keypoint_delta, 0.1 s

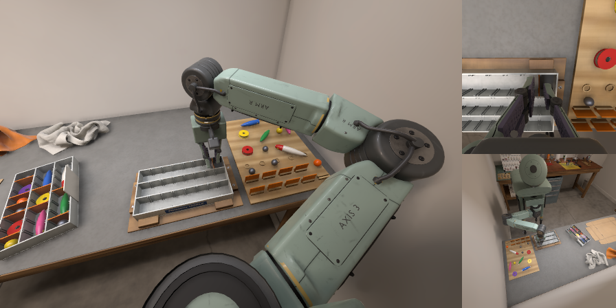R -58 400 366, 0 100 0, 97 0 24, 16. Base. Head -14 46. Camera 1261, 0 72 69, 100 0 0

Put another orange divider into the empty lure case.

R506486497499500503501500497 B500500500 E500500
